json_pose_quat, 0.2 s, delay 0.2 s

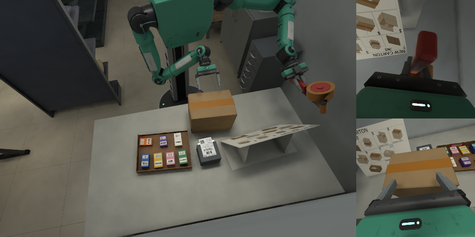R 431 32 244, 83 -14 -54, -17 -99 0, 110. L 669 463 295, 93 3 -38, 8 95 29, 22. Base. Camera 1055 -326 1066, -50 11 -86, 33 94 -7
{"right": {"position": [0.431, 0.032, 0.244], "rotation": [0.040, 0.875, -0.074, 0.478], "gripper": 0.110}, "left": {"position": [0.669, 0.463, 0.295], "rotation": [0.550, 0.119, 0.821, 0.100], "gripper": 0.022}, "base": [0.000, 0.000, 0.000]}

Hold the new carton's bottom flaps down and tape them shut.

{"right": {"position": [0.430, 0.032, 0.244]}, "left": {"position": [0.627, 0.458, 0.218], "rotation": [0.472, -0.115, 0.870, 0.089], "gripper": 0.000}}
